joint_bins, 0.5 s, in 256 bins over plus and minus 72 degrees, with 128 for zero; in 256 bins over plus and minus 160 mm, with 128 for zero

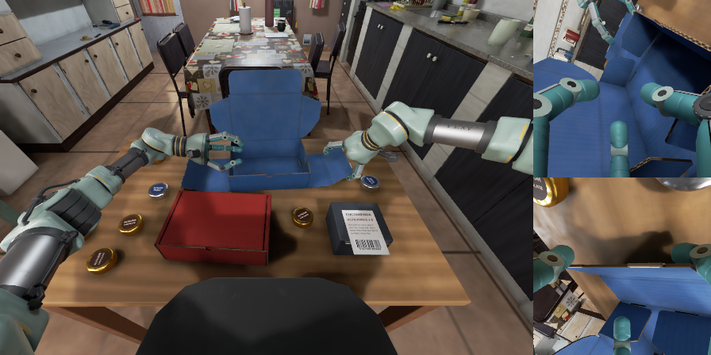R joints 96 46 -107 95 -124 60 90, 640 -246 62, 51 14 -85, -60 77 -23, 95, tips 0 -55 146, 50 27 146, -47 27 147. L joints 64 32 -63 56 -58 78 128, 628 86 99, 7 -98 -19, -86 4 -52, 42, tips 0 27 146, 27 -16 147, -22 -17 146. Torso joints 258. Base. Head 0 45. Camera 106 -1 516, 71 0 -71, 0 -100 0

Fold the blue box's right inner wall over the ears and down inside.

132 123 130 129 131 131 120 182 128 127 128 129 130 128 126 129 128 128 128 128 128 128 128 128 84 128 128 128 128 128 128 128 128 128 128 128 128 128 128 128
